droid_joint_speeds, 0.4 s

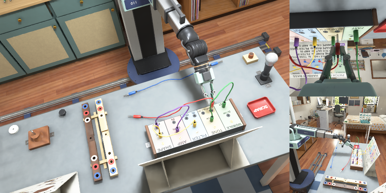R joints -9 81 86 89 -13 -31 16, 848 94 917, 78 0 -63, -1 100 0, 13. Torso joints 667. Base. Camera 1392 -210 1903, -56 3 -83, 26 96 -14

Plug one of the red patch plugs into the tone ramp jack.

[0.00, -0.12, 0.008, 0.008, -0.05, 0.11, 0.06, 1.00, 0.000, 0.000, 0.000, 0.000]
